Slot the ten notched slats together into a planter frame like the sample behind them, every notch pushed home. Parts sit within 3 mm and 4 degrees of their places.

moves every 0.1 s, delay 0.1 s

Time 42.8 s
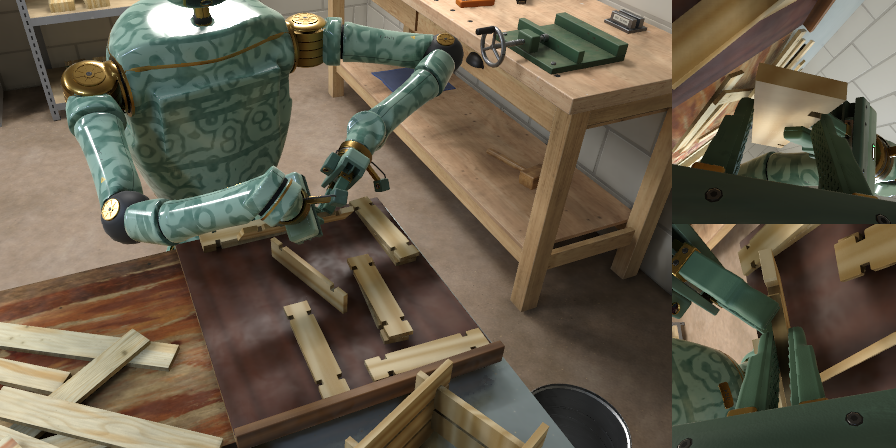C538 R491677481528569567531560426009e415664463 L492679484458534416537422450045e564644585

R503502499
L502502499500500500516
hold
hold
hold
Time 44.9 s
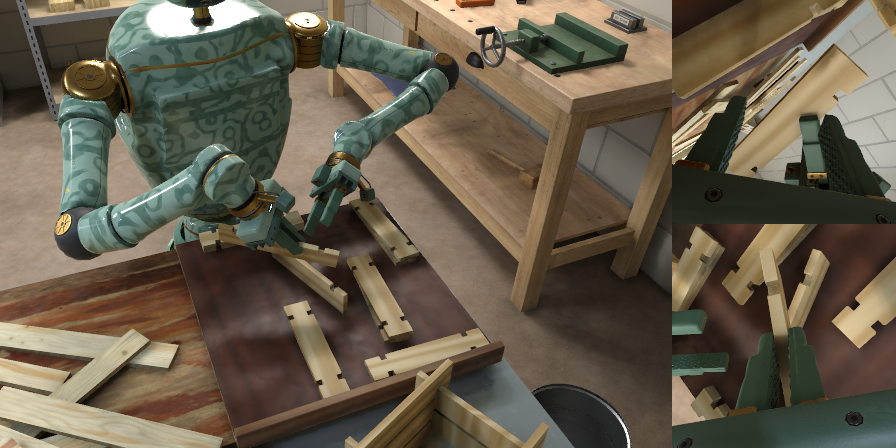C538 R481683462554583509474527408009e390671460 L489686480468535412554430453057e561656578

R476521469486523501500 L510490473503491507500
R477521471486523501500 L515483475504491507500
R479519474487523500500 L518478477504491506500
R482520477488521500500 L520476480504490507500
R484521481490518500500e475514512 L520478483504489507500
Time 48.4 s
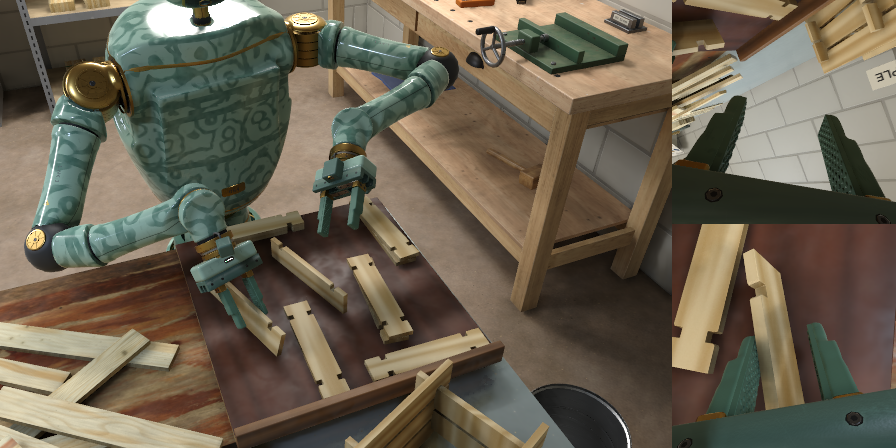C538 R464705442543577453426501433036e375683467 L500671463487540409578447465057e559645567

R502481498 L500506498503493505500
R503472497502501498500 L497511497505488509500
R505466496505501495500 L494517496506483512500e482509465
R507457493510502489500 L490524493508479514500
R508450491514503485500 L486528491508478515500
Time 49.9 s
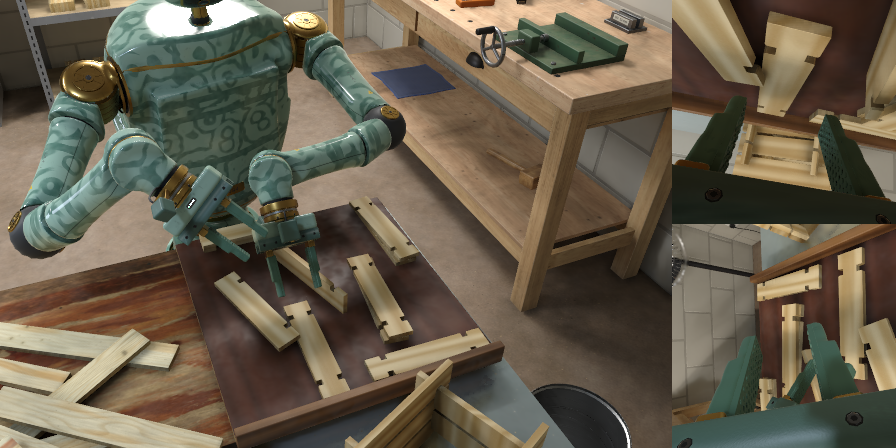C538 R471655434579559482440568458036e378668458 L483698450524571434593501536057e529664535

hold
R502502499501500500500
hold
hold
hold
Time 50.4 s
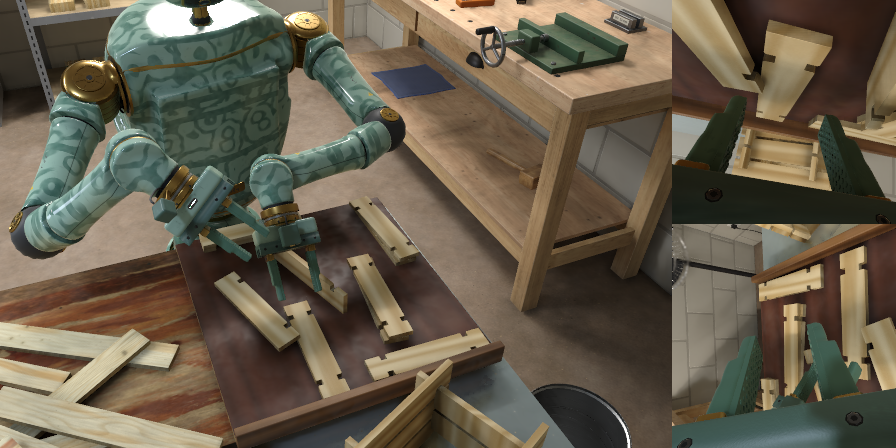C538 R471655434579559482440568458036e378668458 L483698450524571434594501535057e529664535

R502502499
R502494499 L502495499
R502481499 L502481499
R502478500 L502478499
R502488500 L502489500
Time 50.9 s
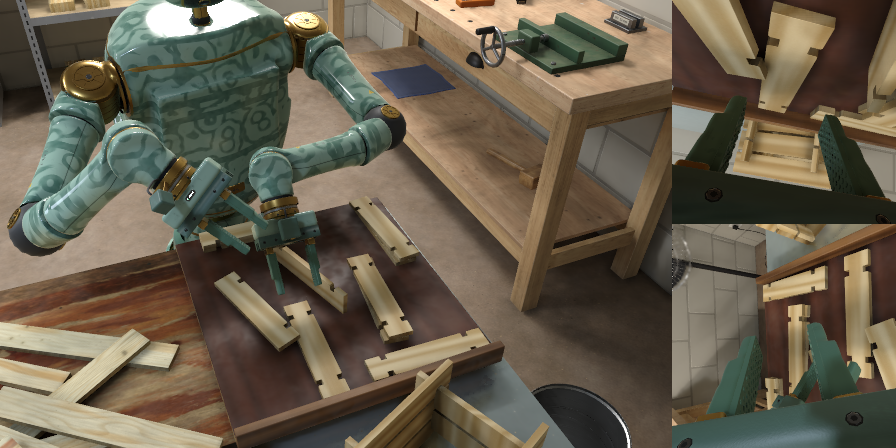C538 R471649434579559482440568458036e379664457 L483692450524571434594501535057e530661534

R502498499
L502502499
hold
B499498502
B495492507
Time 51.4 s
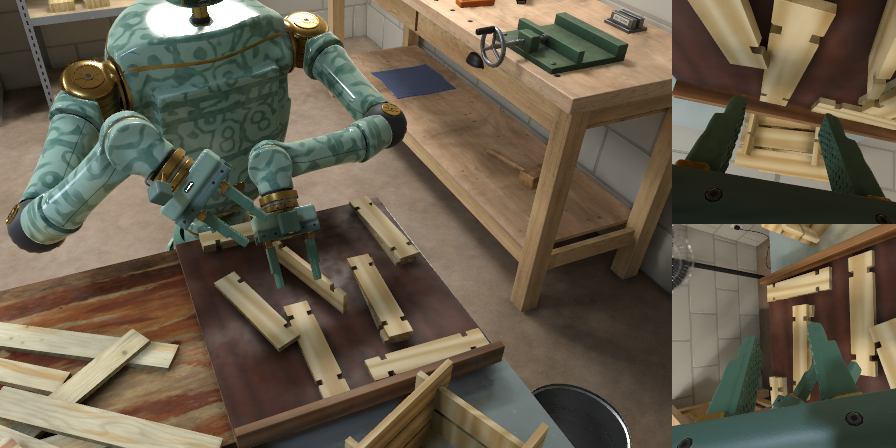C538 R471648434579559483440568458036e379663456 L483691451524571434594501535057e529661535

B489483514
B484474521
B481468526
B480465529
B480465530
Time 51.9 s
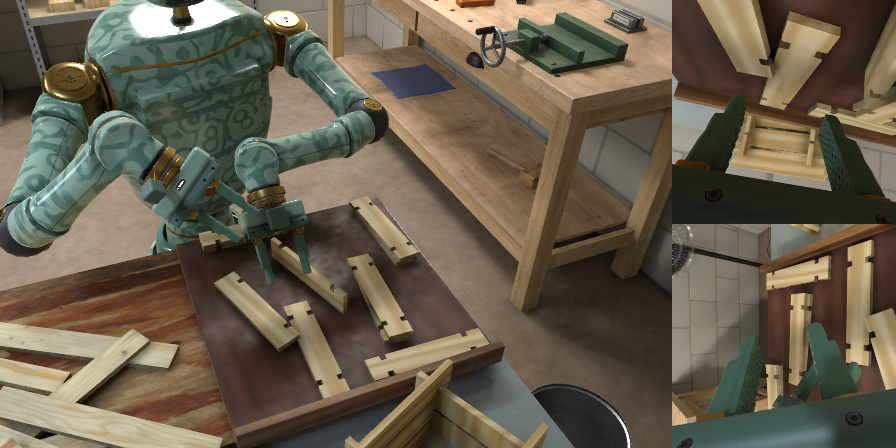C538 R467648437580559488443568454036e374663454 L478691454528571435591502541057e520661540

B481468528
B482471523
B486477517
B492486511
hold
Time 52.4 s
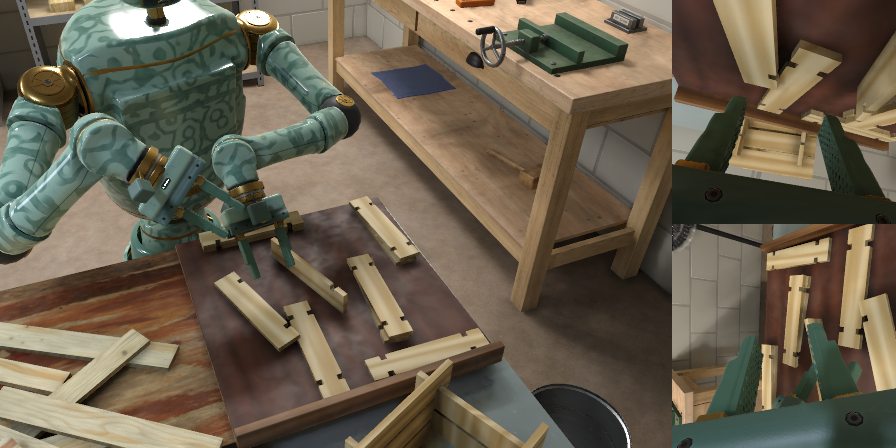C538 R462648440581559495447568450036e364664449 L471692458534571438587501549057e502660546

hold
hold
hold
hold
R502497501 L495501503504498502500
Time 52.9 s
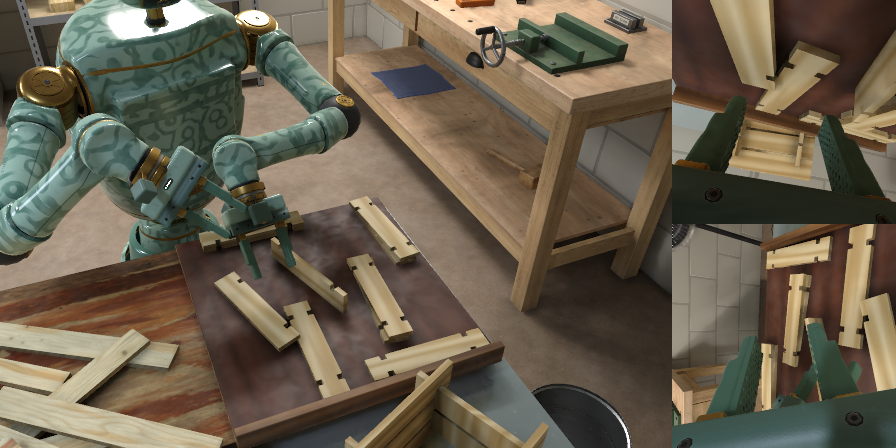C538 R462648440581559495447568450036e363664448 L472692458534571438587501549057e501660546

R507495501501500499500 L489503506509495503500
R517496500 L475504509514493505500
R526497500501500499500 L461505512518491507500
R529498501501501499500 L457500514519491507500
R527499501501501499500 L462495512517492506500
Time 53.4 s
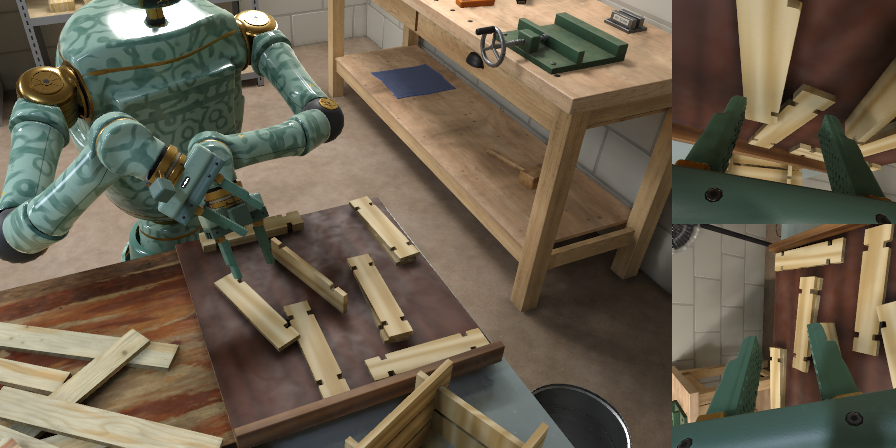C538 R472647440581558496448570451036e373662449 L457694463533587463580495560057e489656536

R518500501501500499500 L474501508512494504500
R510501501501500499500 L487510504506497503500
L495510502
R501500501
L499500501500500500500
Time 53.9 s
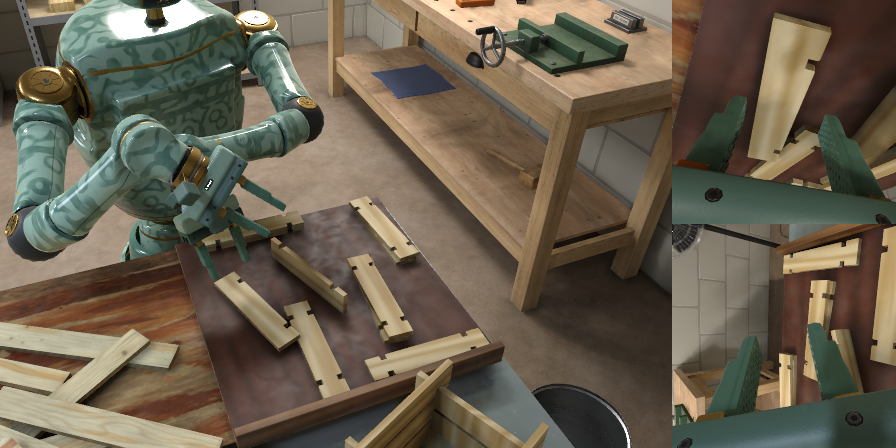C538 R477648440582557497448571452036e377662450 L450696466530592475577492563057e482655532

L500499500
hold
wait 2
R499498501 L499499501
R498497502 L498498501
L498497501
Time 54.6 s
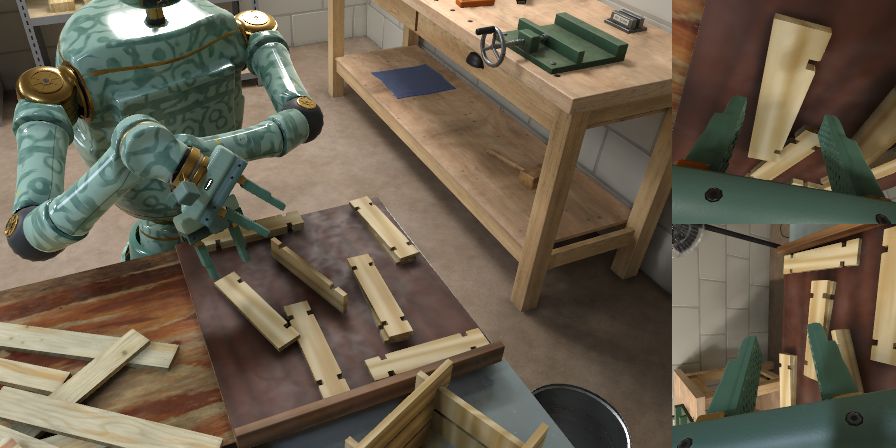C538 R477647440582557497448571452036e377662450 L450696466530592475577492563057e482654532

hold
R499499501
hold
hold
L500508502
L501521503
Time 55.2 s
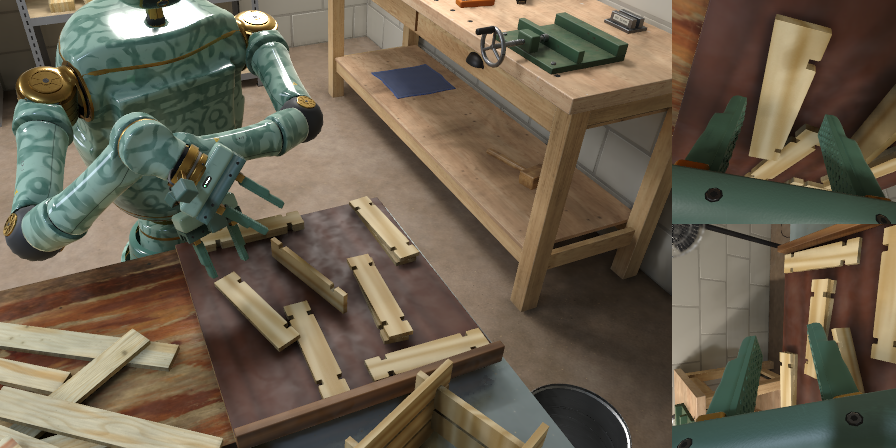C538 R477647441582557497449571452036e377662450 L450696466530592475577492563057e482655532

R500500500 L504527500
L508526495500501500500
L509520493
L506515495
L503510498
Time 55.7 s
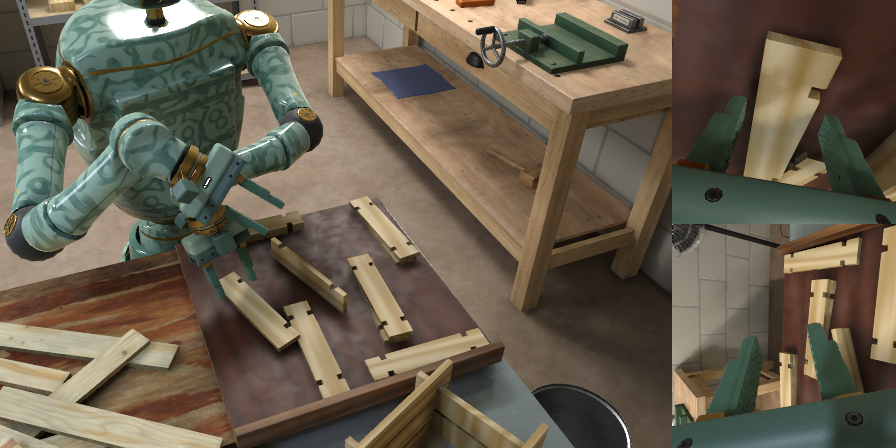C538 R477647441582557497448571452036e377662450 L453708464530592475578492563057e481662534

L501505500499500500460
L501502500499500500460
L500501501500500500460
L500500501500500500490
L500500501500500500490
R500499501 L501493502500500500490
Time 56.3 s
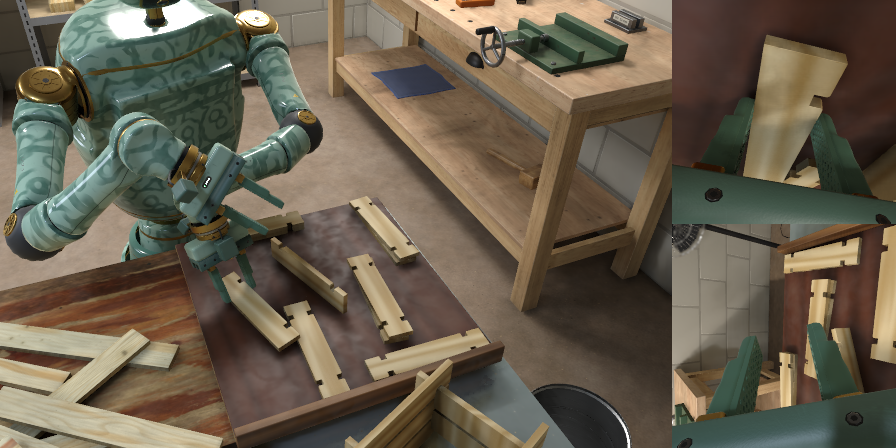C538 R477647441582557497448571452036e377662450 L453710463530592474578492563045e482663535

R500498502500498500500 L502483504
R500498506501492500500 L505473509499506497500
R500499511502485502500 L508470515497514495500
R501500516502480503500 L510471518496521493500
R502501520503479503500 L511474519495524492500
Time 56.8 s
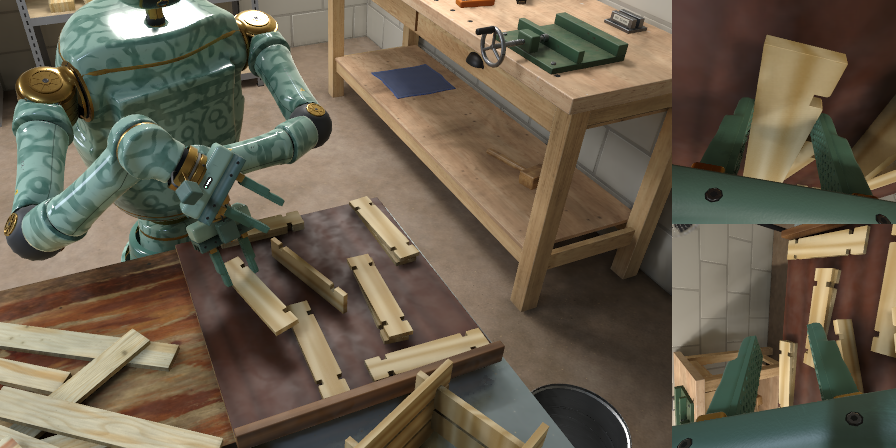C538 R477647443581558510455571446036e379660449 L456699468530590467585490552045e492659538

R502503523503480502500 L510476519495526491500
R501504525502480502500 L511477521495526490500
R502505528502480503500 L511477522495526490500
R502506530503481503500 L511477524494526491500
R501506532503481503500 L511477524494527491500
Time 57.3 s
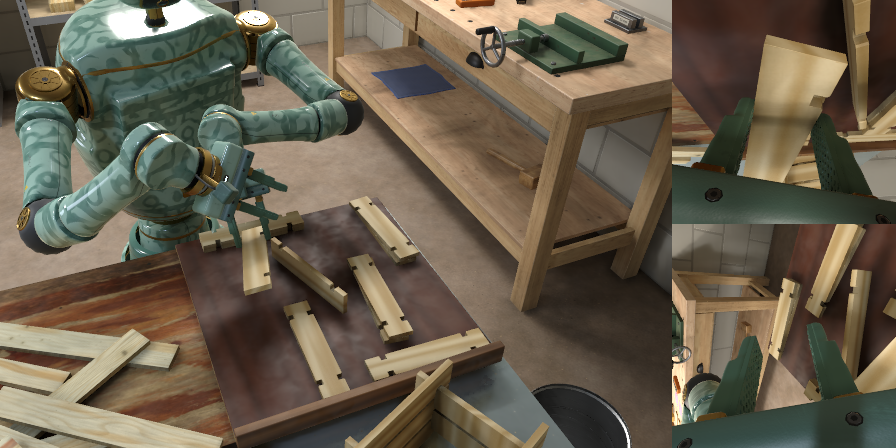C538 R478649456568561541474572436036e385659451 L462687479524581446597478509045e508658552

R500507532502481502500 L511478524495527491500
R500508532502481502500 L510479523495526491500
R499509533503481503500 L510481523494526491500e521507539
R498509532503481503500 L508483521494526491500e518508540
R497509530502481503500 L507485519494526491500e515506540
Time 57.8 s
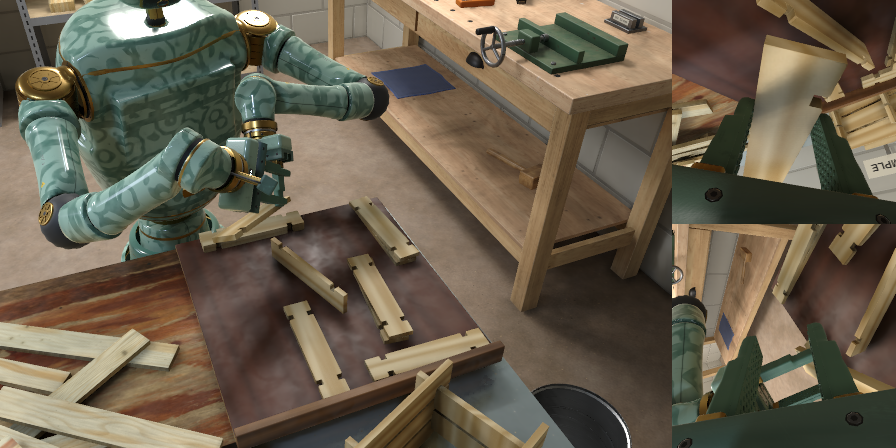C538 R478653473547561564493575434036e393658454 L467676491505572430586462467045e521661572

R495509527502482502500 L505486516494526491500e512504538
R495509525502485502500 L504489513495526491500e509505534
R495510523502488502500 L502492510495525492500e507504529
R494510520501492501500 L501494508495522493500
R493510517 L500496506496517494500
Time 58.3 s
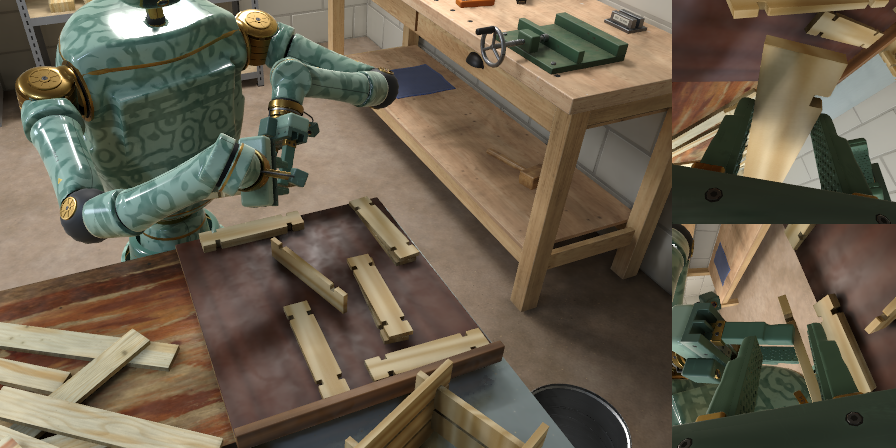C538 R476659486526560576508577437036e398660457 L469671498482565426557446438045e525662589

R492509515500498500500 L499497503497512496500
R493508510 L499498502498506498500
L499499501499502499500
R499500501
hold
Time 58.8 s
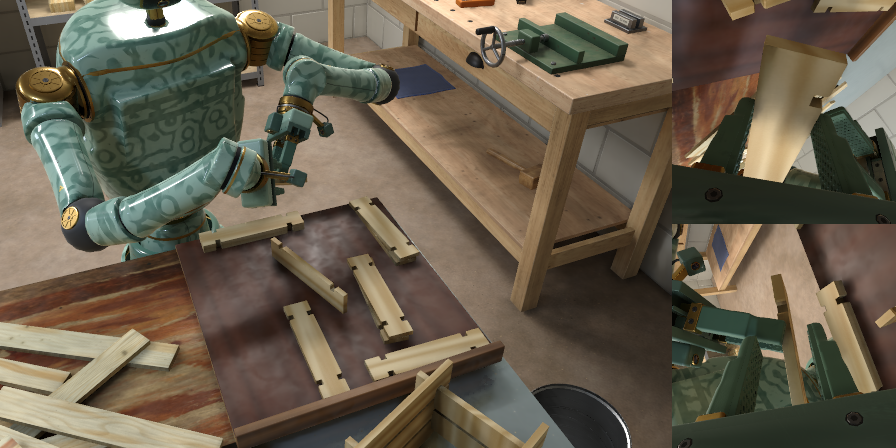C538 R473662491523560577510577437036e397664457 L469670500474563427544441433045e526663591

hold
R497502503
R493507508500501501496
R490510511
R490511513500500501496
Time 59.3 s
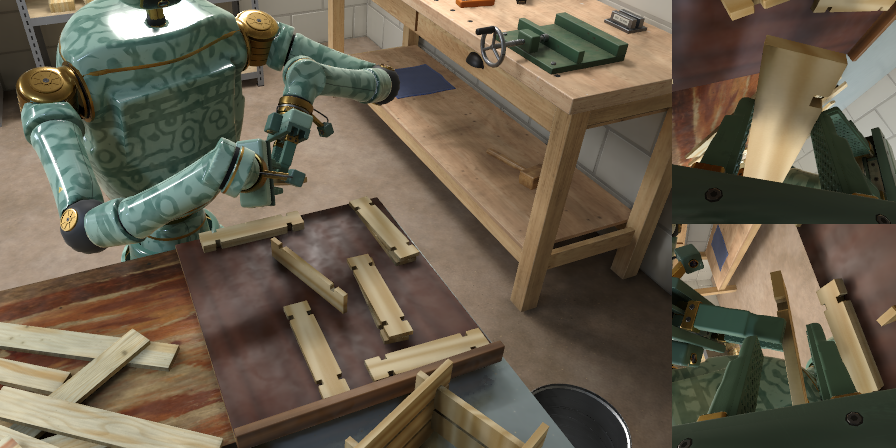C538 R471664494524560577509577437032e394667457 L469670500475564427544441433045e526663591

R492509510
R495505507500499500472 L500499500500500500500
R497504506
L503494498498499500490
R499505504499499501500 L501495498498499500490
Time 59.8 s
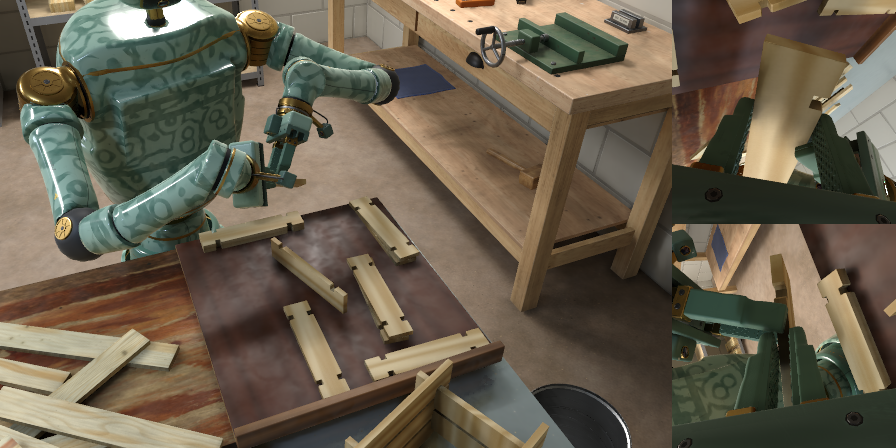C538 R468666496524559577509577437009e392669457 L469671500474565429543442431045e526662591

L502495498498499500516
hold
hold
R500500502 L500498499
hold
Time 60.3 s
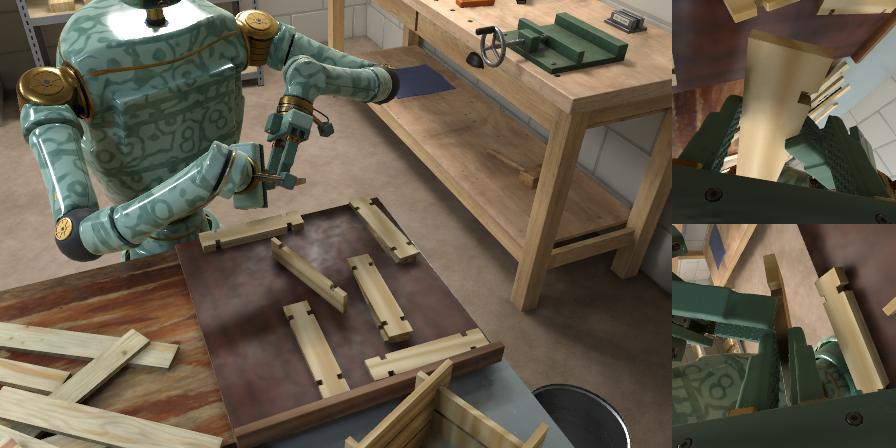C538 R468667497523560576509577437009e392669457 L469670500474565428544441432062e526662591

L500496501
L502494505
L504490510
L505486514
R500500499498502500500 L505485515
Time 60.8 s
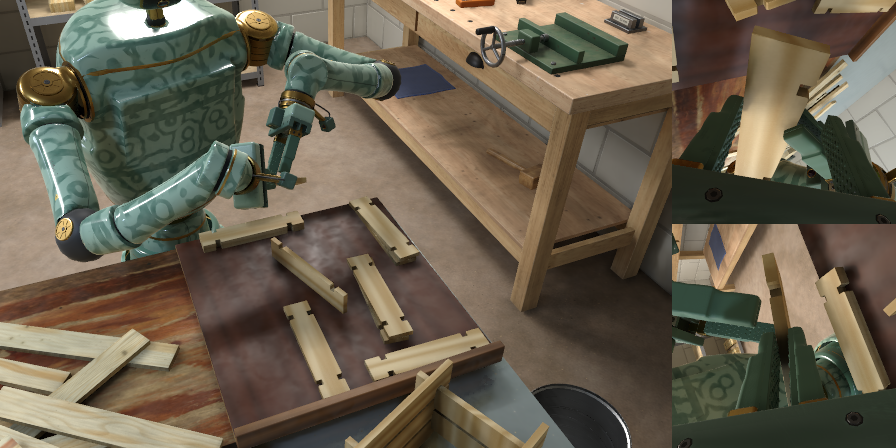C538 R468668497523560576509577437009e392669457 L470667503474564428544441432061e527661593

R502499495495506500500 L505487513
R502501489491510500500 L504491508
R502504484487514500500 L504493503500499501500
R501508478484517500500 L504497498500497502500
R500512472482519500500 L504500493500495503496
